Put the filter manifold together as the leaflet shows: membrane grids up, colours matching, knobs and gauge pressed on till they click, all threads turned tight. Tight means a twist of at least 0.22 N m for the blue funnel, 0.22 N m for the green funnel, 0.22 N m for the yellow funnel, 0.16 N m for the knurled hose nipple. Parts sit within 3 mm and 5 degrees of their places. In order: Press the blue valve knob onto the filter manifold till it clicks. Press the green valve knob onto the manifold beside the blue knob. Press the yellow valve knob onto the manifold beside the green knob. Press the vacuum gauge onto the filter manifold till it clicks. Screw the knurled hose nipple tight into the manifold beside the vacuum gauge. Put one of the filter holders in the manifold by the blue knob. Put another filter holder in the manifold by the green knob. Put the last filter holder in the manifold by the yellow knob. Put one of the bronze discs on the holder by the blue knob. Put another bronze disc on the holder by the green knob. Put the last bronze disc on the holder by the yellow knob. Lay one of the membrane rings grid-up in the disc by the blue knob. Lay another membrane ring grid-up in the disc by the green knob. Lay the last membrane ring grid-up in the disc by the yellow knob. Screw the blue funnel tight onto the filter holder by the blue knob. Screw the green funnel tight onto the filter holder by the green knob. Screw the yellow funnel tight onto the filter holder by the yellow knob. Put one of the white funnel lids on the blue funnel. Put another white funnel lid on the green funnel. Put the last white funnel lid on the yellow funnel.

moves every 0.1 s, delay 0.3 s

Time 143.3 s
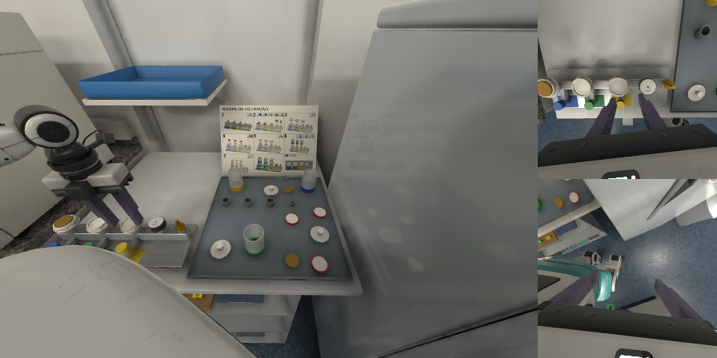C540 R560551216500600500585500447128e608505162 L407599323499600501600501510050e366540261 E531540

L554501494500506499500e515498550
L554501494499506499500
L554501493499507499500
L554501493500507499500
L554501494500506499500
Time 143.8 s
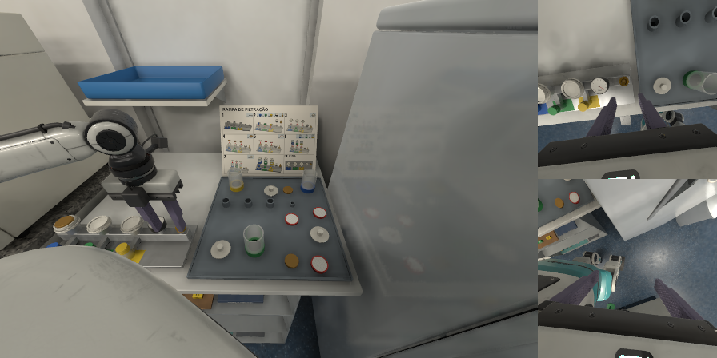C540 R560552216500600500585500447128e608505162 L437600320499600501600501498050e371539285 E531540

L554501495500506499500
L554501494500507499500
Re500500501 L554501494500507499500e553497539
L554501493500506499500e556496533
L554500494500506499500e557499527
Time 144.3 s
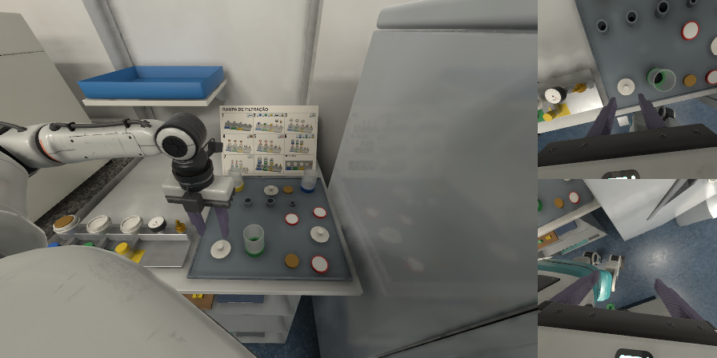C540 R560552216500600500585500447128e608505162 L466600316499600500599501486050e392538315 E531540

L554502494500507499500e557501521
L553505494500508499500e556501515
L549513494500507499500e551505510
L542524496500505499500e541510505
L528531497e526514502
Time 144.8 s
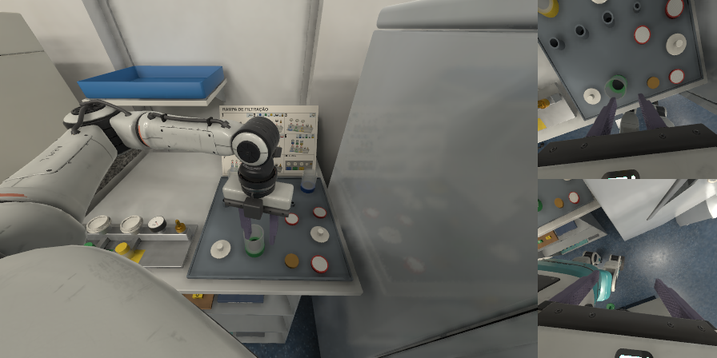C540 R560552216500600500585500447128e608505162 L496601312499600500597501474050e424537332 E531540

L512531499
L502524501
L500514501
L499506500
L500502500
